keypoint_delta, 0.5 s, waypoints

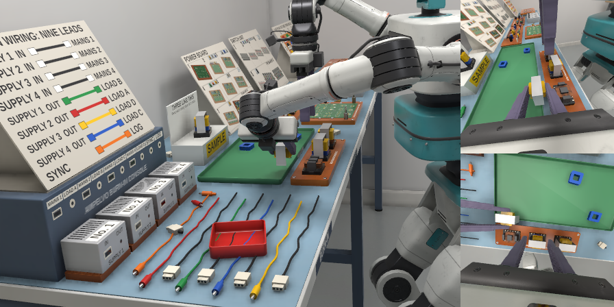R 174 332 1389, 0 100 -1, 34 1 94, 56. L 97 394 1301, 26 57 78, 95 -1 -32, 41. Base. Camera 466, -2 29 96, 100 8 0

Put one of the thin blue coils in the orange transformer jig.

R493537608497501505502499503 L460542513489500505507499498 B500500500
